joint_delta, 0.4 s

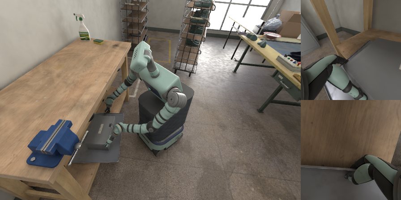R joints 17 38 -4 61 -130 39 -45, 455 -475 269, 83 18 -53, -52 -11 -85, 0, tips 14 37 103, 17 48 104, 3 48 104. L joints 56 -2 -40 55 -3 -60 127, 594 -80 360, 14 -48 -86, -83 -53 16, 81, tips 12 10 103, 18 -90 104, 4 -90 105. Torso joints 19. Camera 770 634 1490, -50 -55 -67, -78 62 7

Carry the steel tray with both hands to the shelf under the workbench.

R500499500499503498497500t498526485i500480490m501483487 L572481432403512535587500t500500500i500500500m500500500
